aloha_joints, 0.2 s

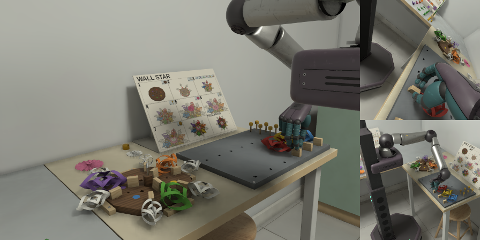R joints 11 92 -60 89 -95 -96 -9, 331 -251 39, 0 0 -100, 0 100 0, 18, tips 16 30 124, 24 63 125, 7 62 125, -10 40 66, -21 39 60. Torso joints 839. Base. Camera -92 581 339, 74 -62 -24, -65 -76 -3
[0.198, 1.611, -1.039, 1.547, -1.655, -1.679, -0.165, 0.19, 0.016, 0.030, 0.124, 0.024, 0.063, 0.125, 0.007, 0.062, 0.125, -0.010, 0.040, 0.066, -0.021, 0.039, 0.060, 0.839, 0.000, 0.000, 0.000]

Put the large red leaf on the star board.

[0.206, 1.631, -1.025, 1.527, -1.641, -1.663, -0.161, 0.13, 0.015, 0.032, 0.125, 0.024, 0.060, 0.125, 0.007, 0.057, 0.125, -0.010, 0.040, 0.066, -0.021, 0.039, 0.060, 0.839, 0.000, 0.000, 0.000]
